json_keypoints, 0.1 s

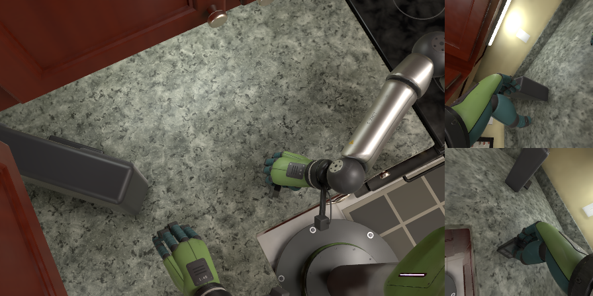R 421 80 992, 2 -3 -100, 86 51 0, 12, tips 17 39 125, 22 66 126, 3 66 127, -12 76 122, -27 78 109. L 438 358 1219, 34 20 -92, -88 42 -24, 70, tips 15 -5 125, 21 -89 125, 4 -89 125, -12 -90 122, -28 -92 108. Camera 363 323 2127, 19 -17 -97, -68 -74 0
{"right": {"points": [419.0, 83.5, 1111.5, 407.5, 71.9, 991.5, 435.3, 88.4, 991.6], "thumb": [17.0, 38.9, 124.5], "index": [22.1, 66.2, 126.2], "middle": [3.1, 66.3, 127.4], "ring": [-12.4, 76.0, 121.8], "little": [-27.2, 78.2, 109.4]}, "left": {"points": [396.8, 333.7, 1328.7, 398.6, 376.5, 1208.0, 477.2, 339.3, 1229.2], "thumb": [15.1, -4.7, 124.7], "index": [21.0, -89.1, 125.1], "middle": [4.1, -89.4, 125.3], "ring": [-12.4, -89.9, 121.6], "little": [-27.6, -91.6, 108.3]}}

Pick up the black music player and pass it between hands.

{"right": {"points": [419.0, 83.5, 1111.4, 412.8, 75.0, 991.4, 430.0, 85.3, 991.5], "thumb": [18.0, 51.1, 120.1], "index": [21.4, 59.8, 124.6], "middle": [4.1, 60.4, 125.9], "ring": [-12.4, 75.8, 121.7], "little": [-27.2, 78.1, 109.4]}, "left": {"points": [396.6, 334.0, 1328.9, 398.6, 376.4, 1208.2, 476.9, 339.5, 1229.4], "thumb": [15.3, -4.5, 124.7], "index": [21.0, -89.0, 125.9], "middle": [4.0, -88.5, 125.3], "ring": [-12.5, -89.8, 121.6], "little": [-27.2, -91.7, 108.1]}}
